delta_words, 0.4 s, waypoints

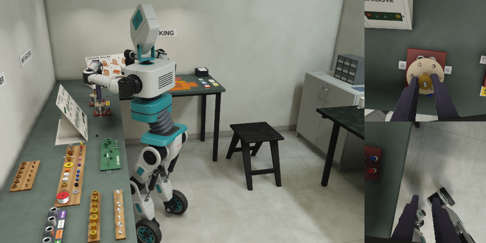R -363 717 2257, 0 100 0, 96 0 29, 26. L -598 786 2234, 0 100 0, -46 0 89, 25. Base. Camera 899, 0 39 92, 100 -1 0

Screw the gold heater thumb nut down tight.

R right 0 L left 1 cw 50 close 6 B500500500
